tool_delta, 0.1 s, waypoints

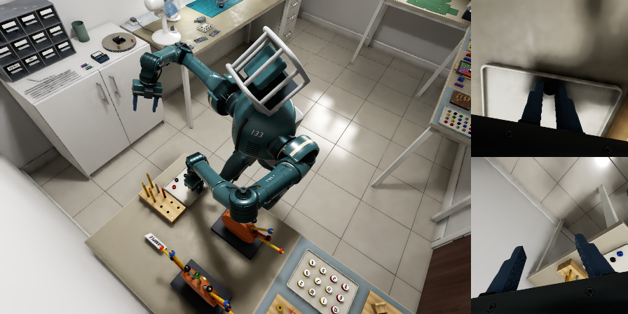R -336 796 809, -27 94 -21, 90 32 28, 67. L -95 1018 551, 1 100 0, -63 0 -78, 17. Base. Camera 1036, 5 81 58, 100 -7 0

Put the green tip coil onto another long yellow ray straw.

R499501501502499501500 L499514450500500502494 B500500500
